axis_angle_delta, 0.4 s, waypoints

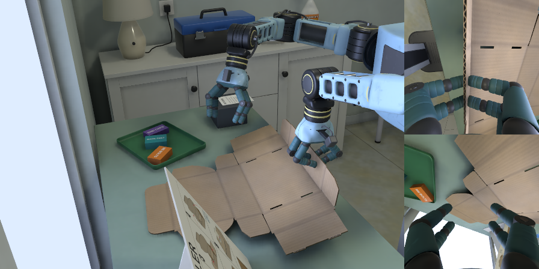R 515 -212 161, 35 29 -89, -68 73 -3, 66, tips 19 -41 131, 19 41 131, -19 40 131, -19 -40 131. L 374 17 93, 5 -1 -100, 100 -8 5, 0, tips 19 1 106, 19 -14 106, -19 -14 107, -19 0 106. Base. Camera 841 806 661, -22 -86 -46, -96 27 -6

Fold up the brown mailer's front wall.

right position: 7.4 -0.6 -0.8; rotation: 0.70 0.03 -0.72 27.2; gripper: 5.6; thumb: 0.0 0.4 0.0; index: 0.0 -0.4 0.0; middle: 0.0 -0.4 0.0; ring: 0.0 0.4 0.0
left position: -0.7 2.3 4.8; rotation: 0.06 0.57 0.82 5.1; gripper: 0.0; thumb: 0.0 -0.4 -0.2; index: 0.0 0.5 -0.4; middle: 0.0 0.7 -0.5; ring: 0.0 -0.4 -0.3
base: 0.0 0.0 0.0
